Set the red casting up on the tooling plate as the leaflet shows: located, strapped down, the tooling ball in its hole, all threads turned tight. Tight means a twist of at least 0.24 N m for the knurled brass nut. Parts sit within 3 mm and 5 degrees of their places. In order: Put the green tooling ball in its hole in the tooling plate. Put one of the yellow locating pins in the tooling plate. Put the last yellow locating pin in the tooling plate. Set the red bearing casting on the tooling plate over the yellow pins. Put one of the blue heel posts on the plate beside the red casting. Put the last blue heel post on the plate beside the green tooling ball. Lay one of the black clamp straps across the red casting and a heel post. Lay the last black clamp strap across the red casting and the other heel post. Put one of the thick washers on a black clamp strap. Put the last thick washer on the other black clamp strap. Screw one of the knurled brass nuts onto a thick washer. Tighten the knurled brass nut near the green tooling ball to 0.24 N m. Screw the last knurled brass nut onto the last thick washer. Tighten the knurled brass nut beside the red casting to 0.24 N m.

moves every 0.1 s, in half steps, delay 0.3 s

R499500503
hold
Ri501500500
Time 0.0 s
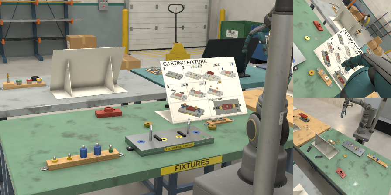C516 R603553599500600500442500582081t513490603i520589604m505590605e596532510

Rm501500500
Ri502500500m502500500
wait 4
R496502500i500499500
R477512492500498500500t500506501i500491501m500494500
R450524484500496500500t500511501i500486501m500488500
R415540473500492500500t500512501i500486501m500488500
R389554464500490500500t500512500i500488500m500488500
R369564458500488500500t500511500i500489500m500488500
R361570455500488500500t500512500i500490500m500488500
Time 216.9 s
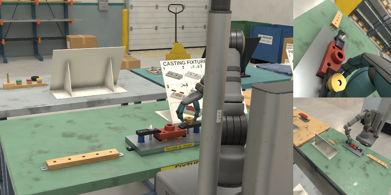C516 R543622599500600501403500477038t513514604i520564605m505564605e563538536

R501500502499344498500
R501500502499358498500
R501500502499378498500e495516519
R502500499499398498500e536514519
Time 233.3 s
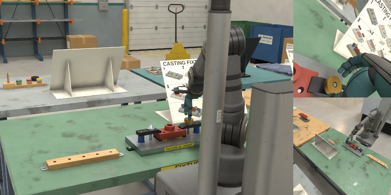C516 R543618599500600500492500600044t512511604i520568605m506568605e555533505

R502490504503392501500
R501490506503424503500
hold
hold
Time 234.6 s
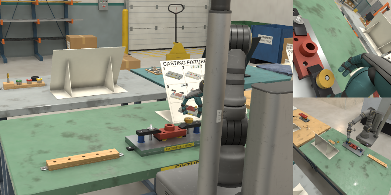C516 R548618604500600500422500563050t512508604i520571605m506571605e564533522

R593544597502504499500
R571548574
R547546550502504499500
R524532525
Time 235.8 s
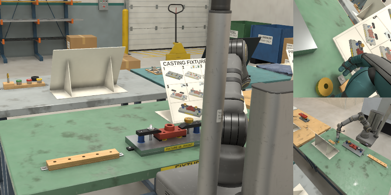C516 R574631631500600500425500566052t512507604i520571605m506572605e571547552

R497544493
R497544493
R498536494
R501528497
hold
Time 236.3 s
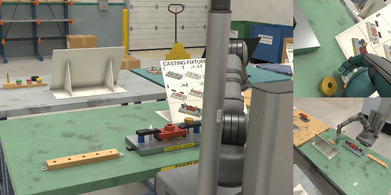C516 R574635631500600500425500566052t512507604i520571605m506572605e571548553

R500508500
hold
hold
hold
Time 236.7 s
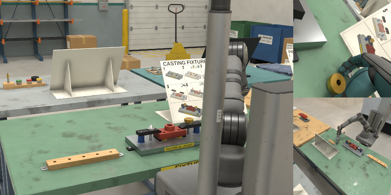C516 R574640630500600500425500566052t512507604i520571605m506572605e572550554

Rt500504500i500496500m500497500
R500500500t500506500i500494500m500495500
Rt500506500
Rt500505500i500495500m500495500
Rt500504500i500496500m500495500
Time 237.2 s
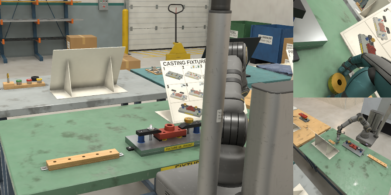C516 R574641630500600500425500566049t512509604i520570605m506570605e572550555

Rt500504500i500496500
Rt500504500i500496500m500496500
Ri500496500m500496500
Rt500499500m500496500
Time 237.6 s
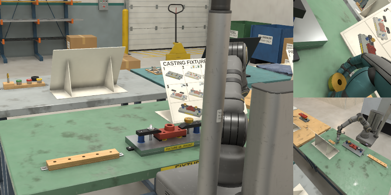C516 R574641630500600500425500566037t513515604i520563605m506564605e572550555

Rt501500500i500501500m500501500
Rt501508499i500498500m500498499
Rt501517497i499494499m499495498
R500498500t501521495i499491498m499491497
R500492500t501518495i499491498
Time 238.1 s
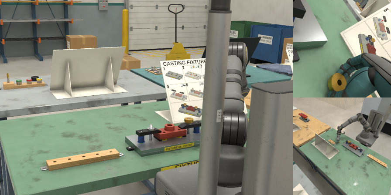C516 R574641630500600500425500566033t513515604i520561605m506561605e572550555

R500484500t501518495i499489498m500489497
R500474500
R500468500
R500466500t502519495
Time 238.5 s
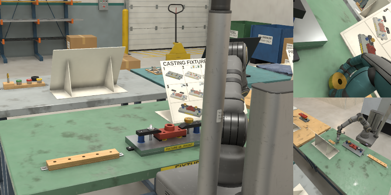C516 R574640630500600500425500566029t513520604i520560605m505561605e572550554

R501466502
hold
R500486500
hold
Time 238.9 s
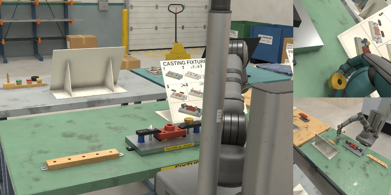C516 R574636630500600500425500566028t513519604i520560605m505560605e571548553

hold
hold
R488484497500486500500
R471468493500468500500
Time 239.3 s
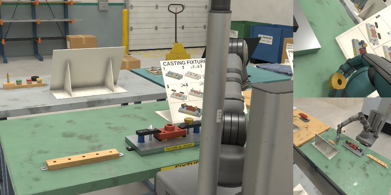C516 R574633630500600500425500566028t513519604i520560605m505560605e571547552

R443458483500440500500
R421458473500414500500
R405464464500394500500
R400468458499384498500
R398470454498380501500
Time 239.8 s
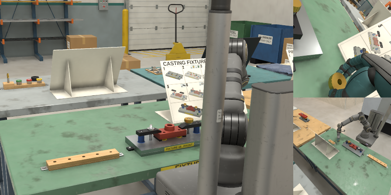C516 R570629629500600500416500555028t513519604i520560605m505560605e571547551

R398472450498378501500
R401474446498376501500
R403474441498376501500
R404476438499376498500
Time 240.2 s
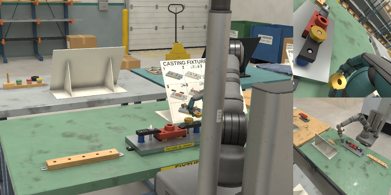C516 R554624622501600501400501496028t513519604i520560605m505560605e568549554

R407474435500378500500
R410474432500378500500
R413474428498378501500e433500489
R416474425497378499500
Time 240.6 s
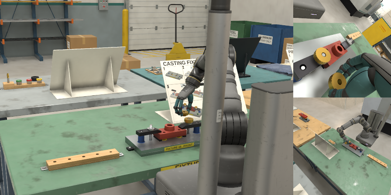C516 R538620613500600501426501433028t513519604i520560605m505560605e561552558

R417476422499378498500
R422476418499378498500
R425480415500378500500
R432488416497384499500e485484474
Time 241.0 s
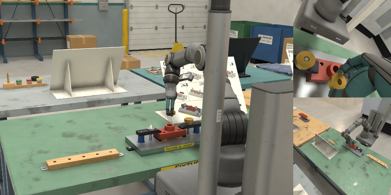C516 R524616602500600501486501401028t513519604i520560605m505560605e551552556

R438498420497394499500e511496500
R456514443500422500500e522506517
R473528466501452502500e514510518
R487526484501478502500e507508512
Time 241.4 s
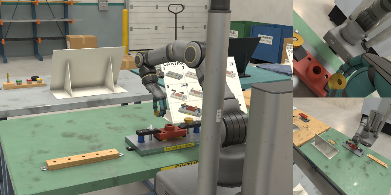C516 R511613588500600501552501415028t513519604i520560605m505560605e544549550

Re502506506
R499506498
hold
hold
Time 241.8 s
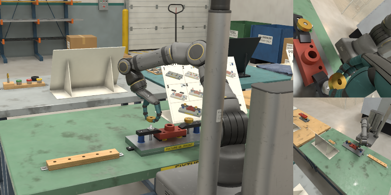C516 R505616580500600500579500439028t513519604i520560605m505560605e546550553

hold
hold
R503500501t501519495i498489497m500491498
R503502501
R503506501
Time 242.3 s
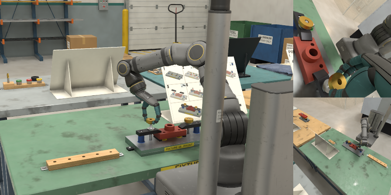C516 R505617580500600500579500439028t513519604i520560605m505560605e546551553

R503508501
R503514501
R503518501
R503516501
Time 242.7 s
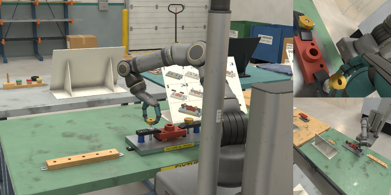C516 R505618580500600500579500439028t512519604i520559605m505560605e546551553

hold
R500502500
hold
hold
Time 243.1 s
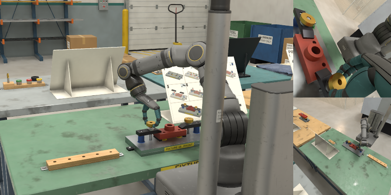C516 R505621580500600500579500439028t512519604i520559605m505560605e546552554

R500500500500548500500t503530489i498484495m500485494
R500500500500598500500t505538483i497479493m499481492
R501500502500640500500t505539482
R501500502500654500500t505540481i497478492m499480492
R500498500498658501500
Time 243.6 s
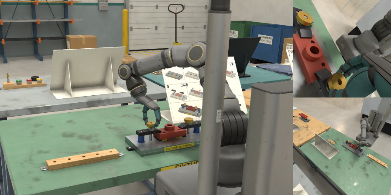C516 R505621580500600501572500430028t512519604i520559605m505559605e546552554

R500498500499658503500t504537484i498479493m501482493
R500498500499658503500t503534486i499481494m501484494
R500498500498658501500t502531488i499483495m501485495
R500500500498658501500t502529489i498485495m501487495
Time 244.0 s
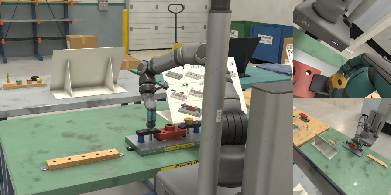C516 R506621580500600501495501400027t513519604i519559605m504558605e553549554

R500500500498658501500t502527491i497486496m500488496
R501500502500660500500t503525492i498488496m500489496
R501500502500660500500t504524493i498489497m500490496
R501500502500660500500t504523493
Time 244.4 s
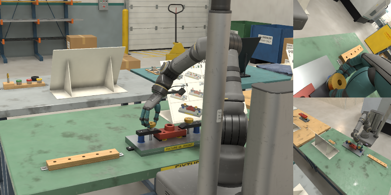C516 R505621580500600500419500442028t511518604i520558605m506559605e561540541

R501500502500656500500m500490497
R503498501501644502500t504525493i498488497m499489497e464502379
R501496502503632501500t505529490i498485495m499486495
R501494502503624501500t506531489i498484495m499484494
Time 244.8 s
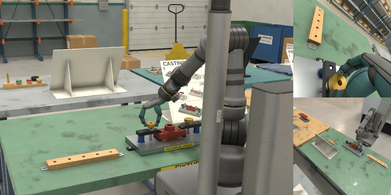C516 R505621580501600499404501528028t511518604i520558605m506559605e560533519

R498498501502626499500t505530489i498483495
R499500503500632500500t505529490e323616369
R501500502499642498500t504528490i498484495m500485494
R501500502499652498500t505527491m500486495
